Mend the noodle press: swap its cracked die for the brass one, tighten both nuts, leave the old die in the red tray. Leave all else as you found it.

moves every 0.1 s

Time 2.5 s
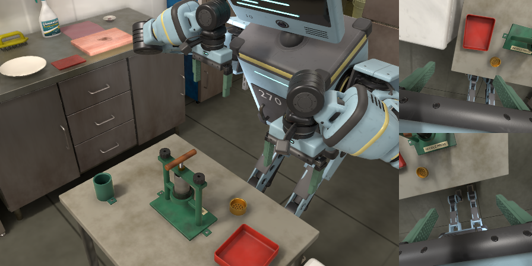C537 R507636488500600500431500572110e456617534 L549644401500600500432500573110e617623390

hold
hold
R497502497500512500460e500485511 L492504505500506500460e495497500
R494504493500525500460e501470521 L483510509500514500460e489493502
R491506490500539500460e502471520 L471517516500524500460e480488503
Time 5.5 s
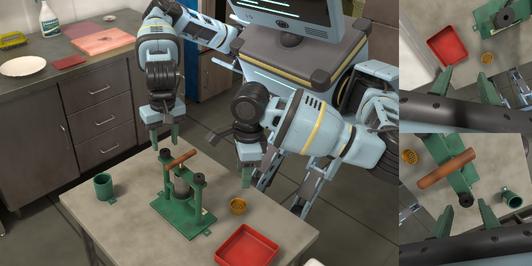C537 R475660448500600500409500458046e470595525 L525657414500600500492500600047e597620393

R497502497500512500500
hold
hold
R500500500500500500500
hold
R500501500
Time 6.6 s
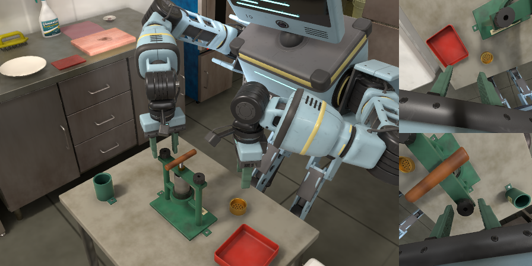C537 R475666447500600500407500464046e470597523 L525657414500600500492500600047e597620393

hold
hold
hold
R500500500500500500460
R500500500500500500460
R500500500500500500460
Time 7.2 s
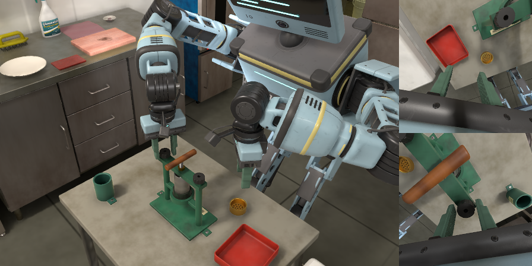C537 R475667447500600500407500464031e469597523 L525657414500600500492500600047e597620393

R500500500500500500469
R500500500500498500500
R500500500500491500500
R500500500500481500500
R500500500500465500500e498503500
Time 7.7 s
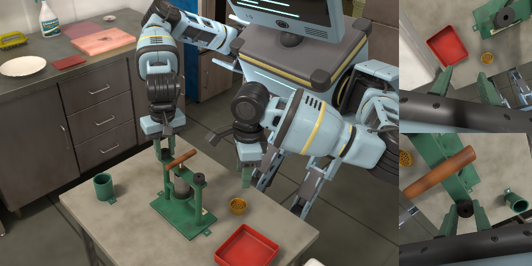C537 R475667447500600500413500451028e469598523 L525657414500600500492500600047e597620393

R500500500500452500500
R500500500500446500500
R500500500501445500500
R500500500501445500500
R500500500501445500500
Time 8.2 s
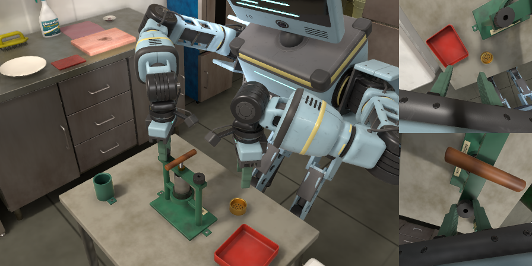C537 R475667448500600499490499400028e466603524 L525657414500600500492500600047e597620393

R500500499501444500500
R500500499501444500500
R500500499501445500500
R500500499501445500500e499505498
R500500499502445500500
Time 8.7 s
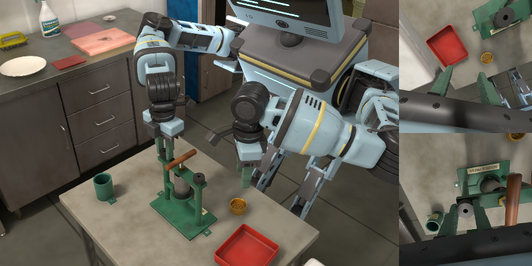C537 R475667448500600499580499440028e463608525 L525657414500600500492500600047e597620393

R500500499502445500500
R500500499501444500500
R500500499501444501500
R500500499501445501500
R501500499501445501500e500504498
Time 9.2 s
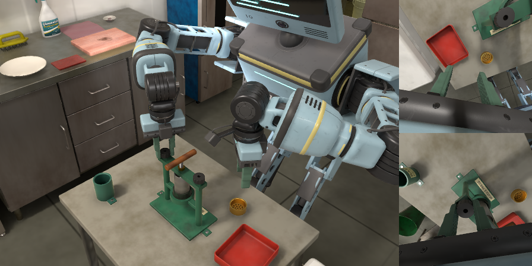C537 R475667448501600499593500538028e462613525 L525657414500600500492500600047e597620393

R501500499501445501500
R501500499501444501500
R501500499501444501500
R501500499501445501500
R501500499501445501500e501503497
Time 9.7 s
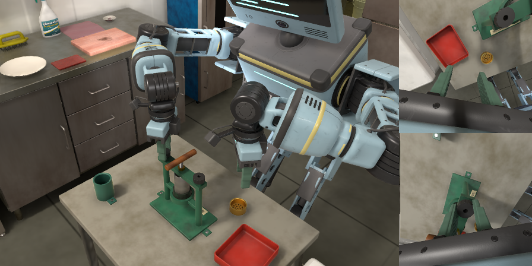C537 R475667448501600499526500597028e461616524 L525657414500600500492500600047e597620393

R501500499501444501500
R501500499501444501500
R501500500501444501500
R501500500501445501500e501501498
R501500500500445501500
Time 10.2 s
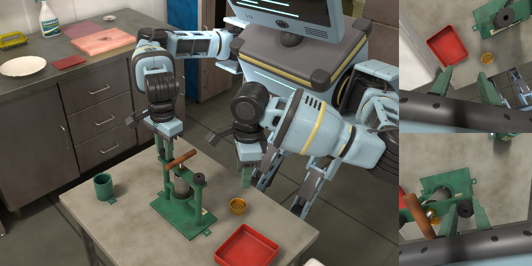C537 R475667447501600500424501565028e461619524 L525657414500600500492500600047e597620393

R501500500500444501500
R501500500500448500500
R501500500500467500500
hold
hold
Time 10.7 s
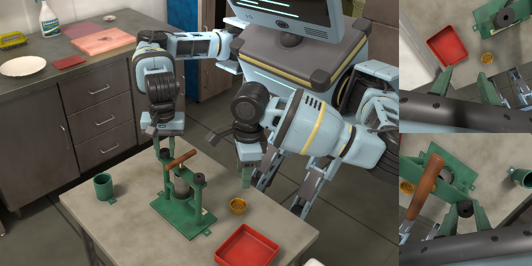C537 R475667447500600500400500500028e461620523 L525657414500600500492500600047e597620393

hold
R501501500500509501513
R501501500500520501500
R500500500500536501500
R499499500500549500500e501494501
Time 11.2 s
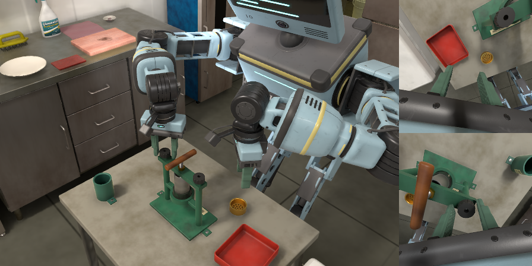C537 R475667447500600500404500529041e461620523 L525657414500600500492500600047e597620393

R500500500500555500500
R500500500500556501500
R500501500499556501500e501493501
R500500500499556500500
R500499500499556500500
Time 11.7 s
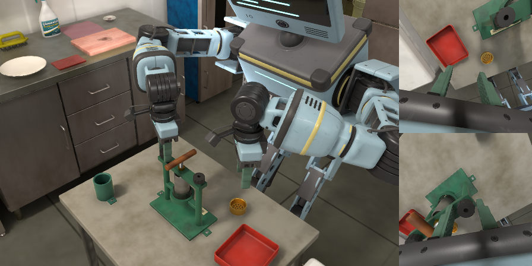C537 R475667447500600500475500597041e461616524 L525657414500600500492500600047e597620393

R500499500500556500500
R500500500500556500500
R500500500500556501500e502492501
R499500500500556501500
R500500500499556500500
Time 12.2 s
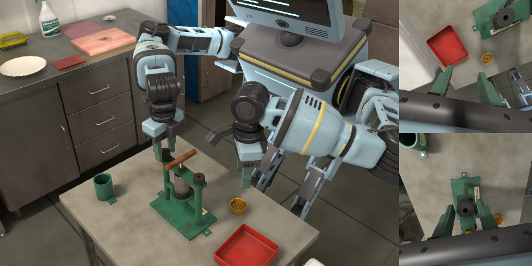C537 R475667447500600500571500570041e462613524 L525657414500600500492500600047e597620393

R500500500499557500500
R500500500500557501500e503491501
R500500500500556501500
R500499499500556501500
R500499500499556500500
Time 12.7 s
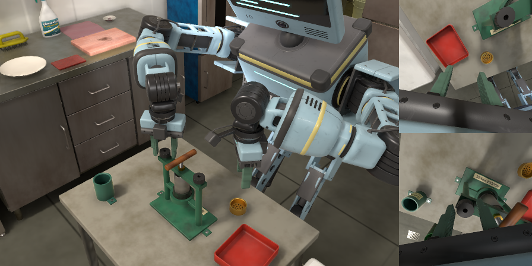C537 R475667447500600500596500474041e463610524 L525657414500600500492500600047e597620393

R500500500499556500500e503490501
R500500500500556500500
R500500500500556500500
R500501500500556501500
R500500500500556501500
